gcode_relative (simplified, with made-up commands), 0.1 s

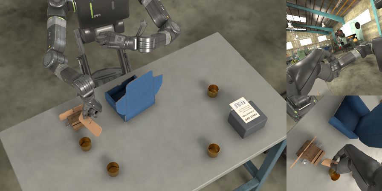R 614 -256 100, 20 -54 -81, -9 82 -57, 0, tips 15 40 123, 17 53 124, 6 45 63, -10 42 56, -22 42 51. L 380 -86 318, -57 -47 -67, 16 74 -65, 23, tips 15 -28 124, 24 -65 125, 6 -66 125, -10 -41 66, -22 -38 59. Base. Camera 1631 -318 1634, -55 19 -81, 34 94 -1

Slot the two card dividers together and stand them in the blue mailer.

T1 G91 G1 X-1.7 Y0.7 Z4.5 A4.1 B-0.1 C-2.6 S0.1
T1 M100 (thumb) 1.0 1.9 -0.6
